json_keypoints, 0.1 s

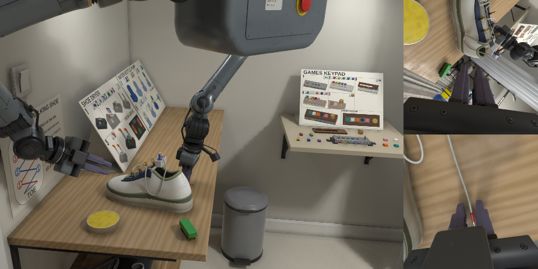R 353 -135 14, 16 11 -98, 55 -84 0, 20. L 306 195 185, -14 -83 -54, 22 -55 80, 12. Base. Camera -542 642 648, 68 -64 -36, -68 -73 3
{"right": {"points": [333.9, -147.5, 132.3, 342.2, -118.1, 14.5, 363.9, -151.5, 14.4]}, "left": {"points": [322.4, 295.1, 249.8, 309.6, 186.3, 198.3, 302.4, 204.1, 172.5]}, "base": [0.0, 0.0, 0.000]}

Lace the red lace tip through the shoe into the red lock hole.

{"right": {"points": [334.0, -147.7, 132.4, 343.9, -120.8, 14.6, 362.2, -149.0, 14.6]}, "left": {"points": [322.3, 295.1, 249.8, 309.5, 186.2, 198.4, 302.3, 204.0, 172.5]}, "base": [-0.1, -0.2, 0.000]}
